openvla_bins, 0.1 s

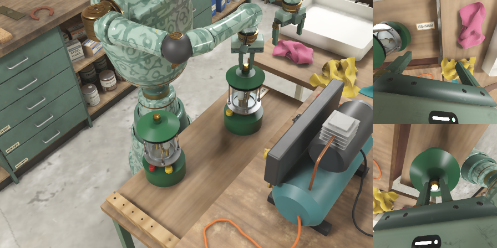R 217 -213 1455, 6 69 72, -100 2 7, 24. L 390 -338 1545, 7 70 72, 86 -41 31, 110. Base. Camera 1209, -6 -69 -72

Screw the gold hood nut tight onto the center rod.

128 128 128 131 159 161 1 128 128 128 128 128 128 254 128 128 128
